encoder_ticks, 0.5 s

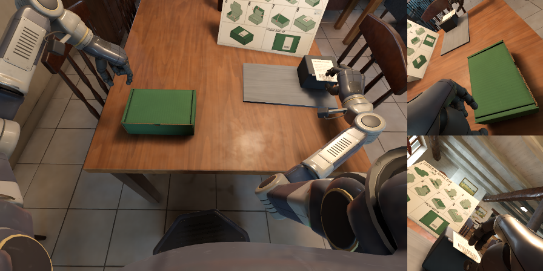R joints 16 20 47 88 62 -52 -73, 521 -530 857, 74 -19 -65, 63 -16 76, 23, tips 15 28 125, 24 66 125, 6 66 125, -10 40 67, -22 39 60. L joints 30 77 -60 54 89 -95 -62, 578 182 905, -6 13 -99, -8 99 14, 21, tips 15 -22 125, 15 -72 125, 6 -44 74, -10 -40 66, -21 -39 60. Torso joints 494. Base. Head -9 60. Camera 99 -11 1338, 49 -8 -87, -16 -99 0
2236,2277,2583,3044,2754,1457,1215,23,15,28,125,24,66,125,6,66,125,-10,40,67,-22,39,60,2384,2925,1366,2661,3061,964,1338,21,15,-22,125,15,-72,125,6,-44,74,-10,-40,66,-21,-39,60,494,0,0,2048,1944,2734

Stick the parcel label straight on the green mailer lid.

2240,2306,2574,2994,2755,1477,1184,22,15,28,125,24,66,125,6,65,125,-10,40,67,-21,40,60,2384,2925,1366,2662,3061,963,1338,21,15,-22,125,15,-72,126,6,-44,75,-10,-40,66,-21,-39,59,494,0,0,2048,1944,2733
